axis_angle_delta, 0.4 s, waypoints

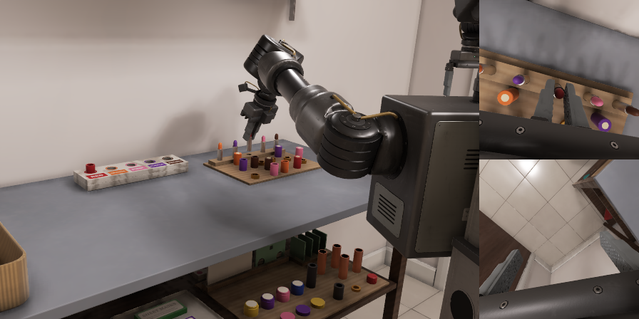R 572 -311 263, 0 0 -100, 0 100 0, 110. L 738 309 82, 34 23 -91, 56 -83 0, 15. Base. Camera -761 623 460, 94 -18 -29, -17 -98 5

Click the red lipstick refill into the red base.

right position: -0.1 0.0 0.0; rotation: -0.09 -0.96 0.25 0.1
left position: -2.6 6.2 6.0; rotation: 0.01 -0.24 0.97 0.5; gripper: 0.0
base: 0.0 0.0 0.0
